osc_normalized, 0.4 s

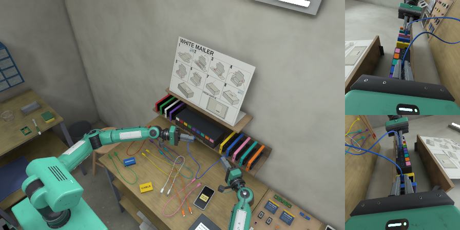R 756 -236 264, 46 89 0, 0 0 100, 11. L 754 -31 269, 48 -88 1, 1 0 -100, 8. Base. Camera 72 -541 1256, 52 50 -69, 69 -73 -1

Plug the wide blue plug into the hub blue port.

[0.000, 0.000, 0.000, 0.000, 0.000, 0.000, 1.00, 0.071, 0.002, -0.015, 0.000, 0.000, 0.000, 1.00, 0.000, 0.000, 0.000]
